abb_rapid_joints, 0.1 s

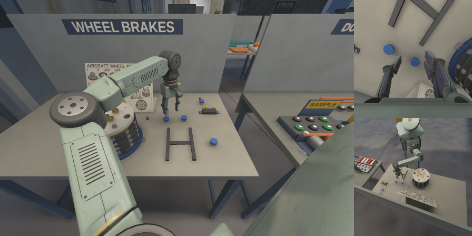R joints -8 109 86 82 72 97 106, 685 -326 114, -1 1 -100, 3 100 1, 56. Torso joints 621. Base. Head -34 40. Camera 226 -48 510, 63 -43 -64, -56 -83 0
MoveAbsJ [-7.6,108.6,85.5,81.8,71.8,97.3,105.6], vmax, fine, tool0;
g_MoveTo 56.1;
Set_torso [620.5];
Set_base [0.0,0.0,0.0];
Set_head [-34.3,40.0];

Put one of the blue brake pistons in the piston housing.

MoveAbsJ [-0.8,107.0,88.8,77.7,73.6,94.8,97.8], vmax, fine, tool0;
Set_base [0.1,0.1,0.0];
